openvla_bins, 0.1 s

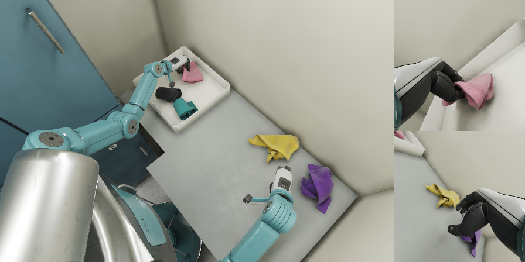R 280 179 788, 15 28 95, 48 -86 18, 44, tips 15 17 124, 21 76 125, 4 77 126. L -48 -312 1125, 33 12 94, -59 80 11, 7, tips 4 -29 124, 22 -47 124, 6 -55 127. Base. Camera 1744, -7 -43 -90

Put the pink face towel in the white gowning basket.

128 128 128 128 128 128 118 128 128 128 128 128 128 128 128 128 126 132 131 127 127 129 0 128 128 128 128 128 128 128 128 128 128 128 128
